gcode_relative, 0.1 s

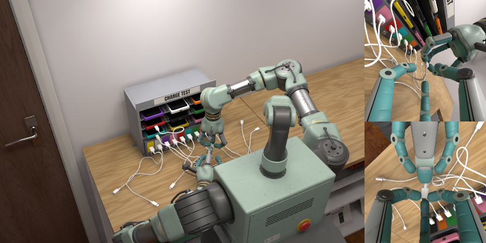R 485 -70 101, -1 0 -100, 91 42 -1, 10, tips 0 -17 132, 10 7 132, -9 4 130. L 436 -35 103, 82 -58 -1, 1 -1 100, 43, tips 0 30 146, 25 -15 146, -26 -15 147. Base. Camera -544 495 1253, 69 -30 -66, -42 -91 -3

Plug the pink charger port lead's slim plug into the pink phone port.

T1 G91 G1 X0.2 Y0.5 Z0.7 A0.0 B0.0 C0.0 S0.0
T2 G91 G1 X5.2 Y-2.6 Z-0.5 A0.3 B1.0 C-2.0 S38.5
T2 M100 (thumb) 0.0 -4.1 0.0
T2 M100 (index) -4.2 2.3 -0.1
T2 M100 (middle) 4.9 2.7 0.1
